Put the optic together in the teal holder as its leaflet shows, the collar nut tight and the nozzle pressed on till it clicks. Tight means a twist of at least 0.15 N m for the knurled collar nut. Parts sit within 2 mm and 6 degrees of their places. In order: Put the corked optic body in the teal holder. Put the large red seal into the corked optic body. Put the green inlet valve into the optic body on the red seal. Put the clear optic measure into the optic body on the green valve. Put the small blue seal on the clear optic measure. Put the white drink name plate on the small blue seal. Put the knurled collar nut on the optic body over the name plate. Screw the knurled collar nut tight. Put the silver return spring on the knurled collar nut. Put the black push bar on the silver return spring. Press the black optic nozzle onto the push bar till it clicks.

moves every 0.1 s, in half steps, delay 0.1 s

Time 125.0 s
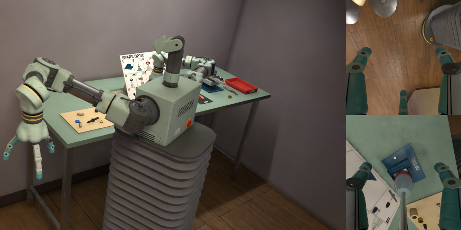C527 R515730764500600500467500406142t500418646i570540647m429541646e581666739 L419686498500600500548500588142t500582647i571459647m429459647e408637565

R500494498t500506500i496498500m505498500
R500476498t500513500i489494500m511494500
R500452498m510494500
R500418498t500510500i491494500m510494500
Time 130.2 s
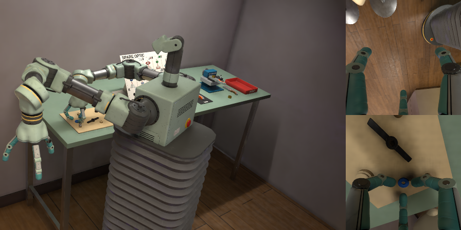C527 R418748681500600500467500406036t500474633i522513633m477513633e479678714 L419686497500600500548500588142t500582647i571459647m429459647e408637565

hold
hold
hold
Rt500505500i496497500m504498500
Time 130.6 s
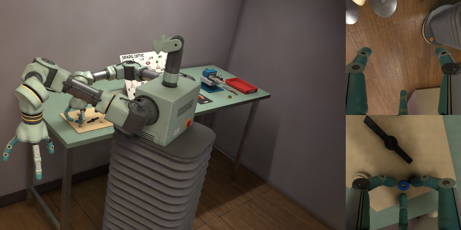C527 R418750681500600500467500406036t500474633i522513633m477513633e479679714 L419686497500600500548500588142t500582647i571459647m429459647e408637565

hold
Ri496497500m504498500
Rt500503500i496497500m504498500
Rt500503500i496498500m504498500
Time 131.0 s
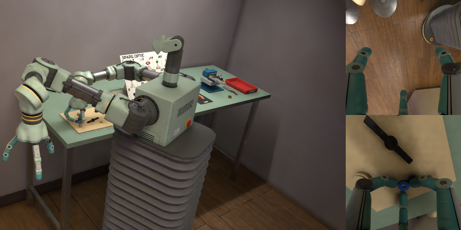C527 R418750681500600500467500406027t500479633i519510633m481511633e479679714 L419686497500600500548500588142t500582647i571459647m429459647e408637565

Rt500503500i495498500m504498500
Rt500504500i495498500m504497500
Rt500504500i496497500m504497500
Rt500500499i498499499m501499499
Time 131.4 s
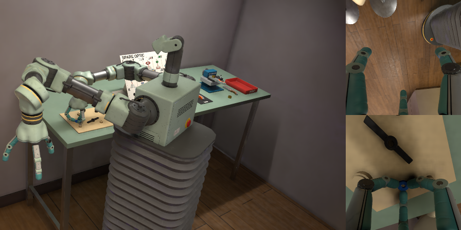C527 R418750681500600500467500406019t500482633i515509633m485509633e479679714 L419686497500600500548500588142t500582647i571459647m429459647e408637565

Rt500502497i495497496m505497496
Rt500505496i493495494m508496494
Rt500504497i494496496m506497496
hold
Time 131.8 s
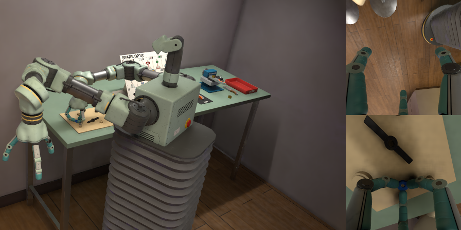C527 R418750681500600500467500406019t500481633i514508633m485508633e479679714 L419686497500600500548500588142t500582647i571459647m429459647e408637565

hold
R502488500i495496496
R502474500500498502500
R504452502500494502500
R510432505500486500500
R523412516500476500500
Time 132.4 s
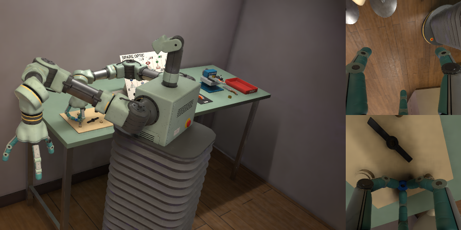C527 R418746682500600500469500405019t500481633i514508633m485508633e480675715 L419686497500600500548500588142t500582647i571459647m429459647e408637565

R540398531500470500500
R562404551500466500500
R583418567500464500500
R596436580498464498500
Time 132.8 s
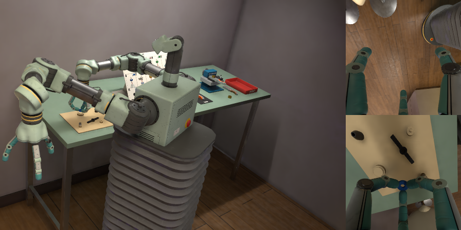C527 R424731687499600500484500401019t500481633i514508633m485508633e487664723 L419686497500600500548500588142t500582647i571459647m429459647e408637565

R603448585498466498500
R607456587500466498500m507498496
R607460587500468500500
R607460587500468500500
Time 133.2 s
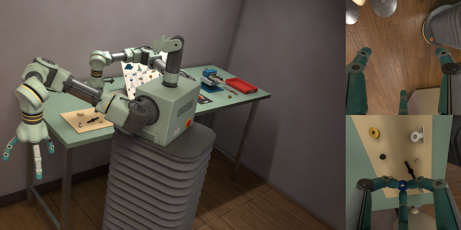C527 R440723700500600500504500400019t500481633i514508633m485508633e504658735 L419686497500600500548500588142t500582647i571459647m429459647e408637565

R607460587500468500500
R607458589500466498500
R607458589500466498500
R607458587500468498500
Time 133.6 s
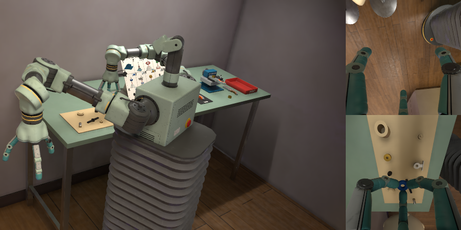C527 R456717714499600500522500402019t500481633i514508633m485508633e525654742 L419686497500600500548500588142t500582647i571459647m429459647e408637565

R607460587500468498500
R605460587500468500500
R605460587500466500500
R605460587500466500500
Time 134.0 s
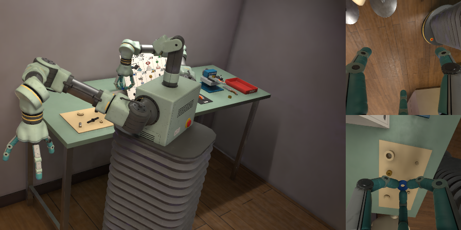C527 R473710729500600500539500408019t500481633i514508633m485508633e545652745 L419686497500600500548500588142t500582647i571459647m429459647e408637565

R607460587500468498500
R607460585500468498500i495495495m508497495
R607462585500468498500m507498496
R607468587500466500500t500505497i494494495m508497495
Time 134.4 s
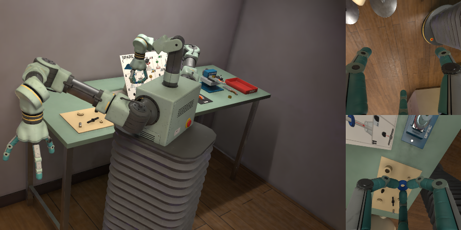C527 R490704743500600500555500416019t500481633i514508633m485508633e562653744 L419686497500600500548500588142t500582647i571459647m429459647e408637565

R607478587500466500500t500506497i493494495
R603492585500466500500m509496494
R598502578502470498500
R581508565502474498500
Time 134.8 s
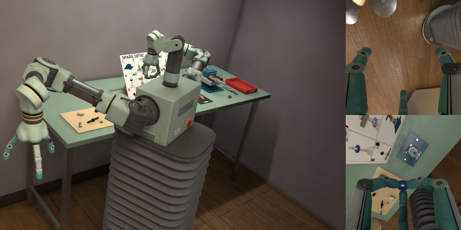C527 R506701757499600499569500428019t500481633i514508632m485508633e575657741 L419686497500600500548500588142t500582647i571459647m429459647e408637565

R560508547502482498500i494495496m508497495
R536504527t500505497m507497495
Rt500504497i495496497m506498496
R508498503500498500500
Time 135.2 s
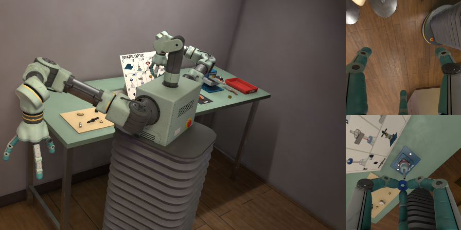C527 R516703765500600500576500434019t500481633i514508632m485508632e580660740 L419686498500600500548500588142t500582647i571459647m429459647e408637565

hold
hold
hold
hold
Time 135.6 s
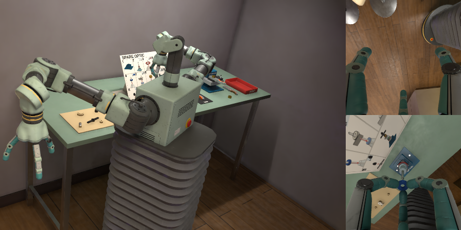C527 R516703765500600500576500435019t500481633i514508633m485508632e580660739 L419686498500600500548500588142t500582647i571459647m429459647e408637565

hold
R500496496
R499496494
hold
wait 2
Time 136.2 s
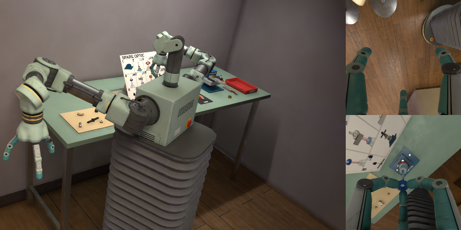C527 R516703765500600500576500435019t500481633i514508633m485508632e580660740 L419686498500600500548500588142t500582647i571459647m429459647e408637565

hold
R502506498
R502516496
R504524496
R504526496
R502524496
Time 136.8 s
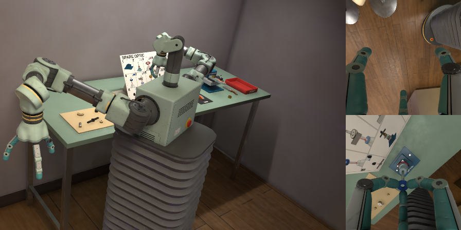C527 R516706765500600500576500435019t500481633i514508633m485508632e580661739 L419686498500600500548500588142t500582647i571459647m429459647e408637565

R502524498
R502522498
R502524498
R502532496
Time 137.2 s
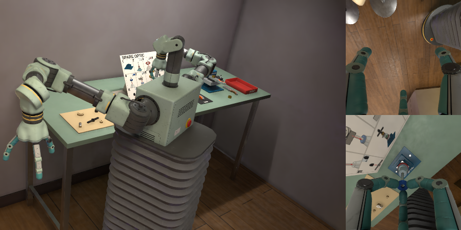C527 R516710765500600500576500435019t500481633i514508633m485508632e581662739 L419686498500600500548500588142t500582647i571459647m429459647e408637565

R502542498
R502552498
R502556498
R502550498
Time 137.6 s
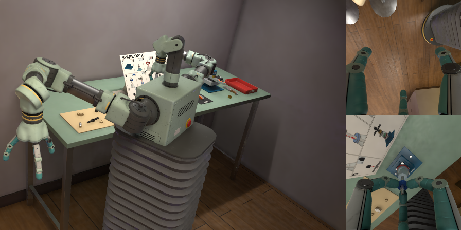C527 R516717765500600500576500435019t500481633i514508633m485509632e582664739 L419686498500600500548500588142t500582647i571459647m429459647e408637565

R502538496
hold
R500508498
hold
